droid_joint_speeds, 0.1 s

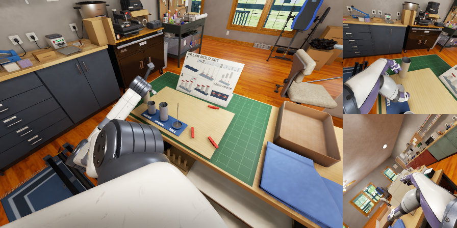R joints -9 23 43 120 -87 47 -145, 472 -401 317, 60 80 3, 78 -59 18, 96, tips 15 -12 123, 21 106 124, 4 106 125, -13 107 122, -28 104 102. L joints -37 32 66 124 15 -83 103, 236 708 197, 59 33 -73, 50 -87 1, 68, tips 15 -5 125, 24 -88 126, 6 -88 126, -10 -40 66, -21 -40 59. Torso joints 770. Base. Head 65 44. Camera 85 75 626, 30 65 -69, 91 -42 0

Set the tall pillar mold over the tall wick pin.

[0.00, -0.01, -0.01, 0.00, 0.00, 0.00, -0.01, 0.00, 0.000, 0.000, 0.000, 0.000, 0.000, 0.000, 0.000, 0.000, 0.000, 0.000, 0.000, 0.000, 0.000, 0.000, 0.000, 0.14, 0.35, 0.05, -0.77, -0.09, 0.06, 0.00, 0.29, 0.000, 0.000, 0.000, 0.000, 0.000, 0.000, 0.000, 0.000, 0.000, 0.000, 0.000, 0.000, 0.000, 0.000, 0.000, 0.004, 0.000, 0.000, 0.00, 0.00, 0.00]
